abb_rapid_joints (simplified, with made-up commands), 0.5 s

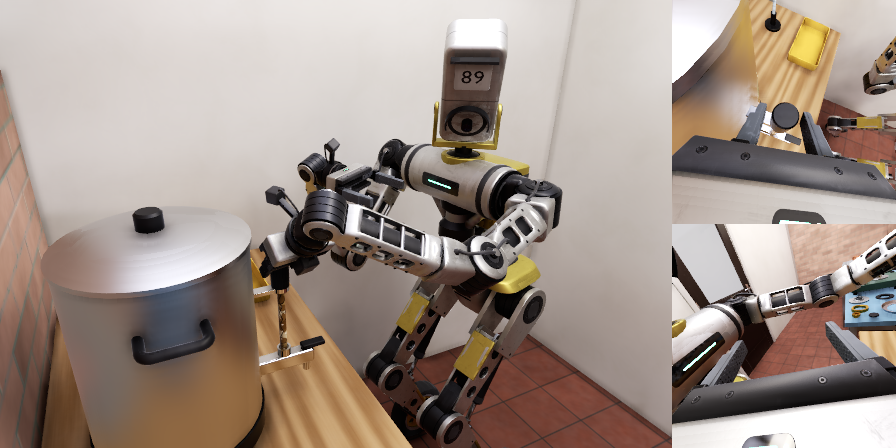R joints 34 -3 -3 127 -81 99 -15, 287 0 347, -28 96 -7, 96 28 -6, 110. L joints 83 19 -45 52 -84 94 -55, 588 74 288, 2 -71 -71, -100 -3 0, 48. Torso joints 299. Base. Camera 933 767 702, -51 -76 -40, -83 56 0
T_ROB_R: MoveAbsJ [33.6,-3.5,-3.3,126.9,-80.6,98.6,-15.5], v10, fine, tool0;
T_ROB_R: g_MoveTo 110.0;
T_ROB_L: MoveAbsJ [83.3,18.6,-45.3,51.9,-83.9,94.3,-54.5], v10, fine, tool0;
T_ROB_L: g_MoveTo 48.0;
Set_torso [299.1];
Set_base [0.0,0.0,0.0];

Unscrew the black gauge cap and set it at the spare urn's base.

T_ROB_L: MoveAbsJ [81.6,17.9,-46.0,53.3,-84.5,92.2,-53.9], v40, fine, tool0;
Set_base [-0.2,0.0,0.0];
